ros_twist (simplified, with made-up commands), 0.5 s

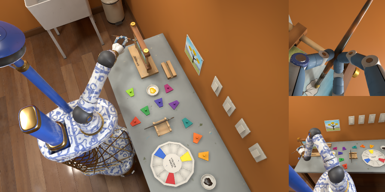R 469 513 989, 71 70 -10, 0 15 99, 4, tips 0 -13 145, 5 6 143, -5 7 142. Base. Camera 310 -584 2285, 9 42 -90, 93 -36 -8

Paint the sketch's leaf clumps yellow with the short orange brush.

twist: {linear: {x: 0.005, y: 0.004, z: 0.000}, angular: {x: 0.00, y: 0.00, z: 0.00}}
gripper: {position: 0.006}
thumb: {thumb_x: 0.000, thumb_y: 0.000, thumb_z: 0.000}
index: {index_x: 0.000, index_y: 0.000, index_z: 0.000}
middle: {middle_x: 0.000, middle_y: 0.000, middle_z: 0.000}
cmd_vel: {linear: {x: 0.000, y: 0.000}, angular: {z: 0.000}}
